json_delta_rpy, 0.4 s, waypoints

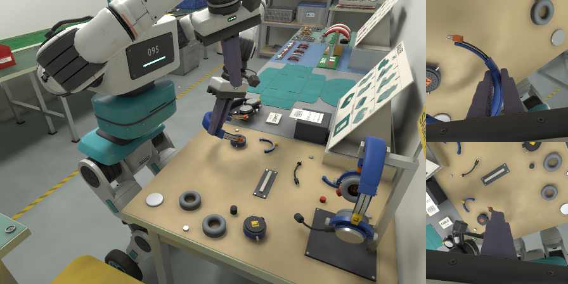R 466 -77 342, 5 25 -97, -54 -81 -24, 0. L 354 12 123, -18 -30 -94, -22 -92 33, 15. Base. Camera 746 -636 592, -43 71 -56, 86 52 -1

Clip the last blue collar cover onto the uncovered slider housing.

{"right": {"position": {"x": -0.1, "y": -0.2, "z": -0.2}, "rotation": {"roll": -0.3, "pitch": -0.1, "yaw": -0.1}}, "left": {"position": {"x": -11.0, "y": -39.5, "z": -69.3}, "rotation": {"roll": 15.3, "pitch": -8.7, "yaw": 11.2}, "grip": 0.00}}
